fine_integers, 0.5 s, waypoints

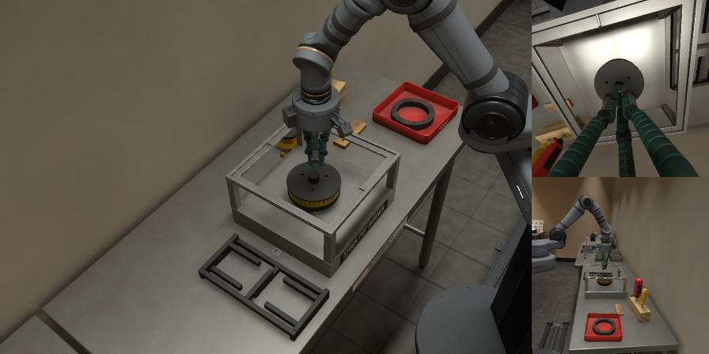R 529 -112 191, 0 -1 -100, 17 98 -1, 9. Base. Camera 609 791 1087, 3 -69 -72, -100 3 -7
52904,-11179,19051,2746,31279,-189,948,0,0,0

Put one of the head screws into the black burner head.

53997,-9090,14966,2628,31190,-61,41,2,4,1
